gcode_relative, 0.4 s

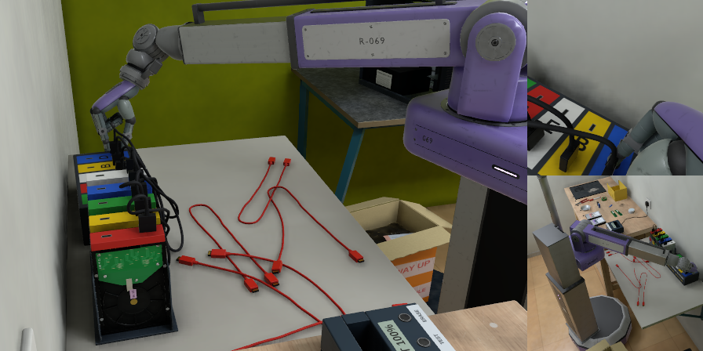R 485 -578 106, 5 32 -95, 97 -25 -3, 1, tips 17 32 122, 16 65 123, 7 32 70, -8 29 65, -17 31 57. Base. Camera 912 567 604, -52 -74 -43, -82 57 2

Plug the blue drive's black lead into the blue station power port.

G91 G1 X0.1 Y0.1 Z-2.6 A-0.2 B0.4 C0.2 S0.0
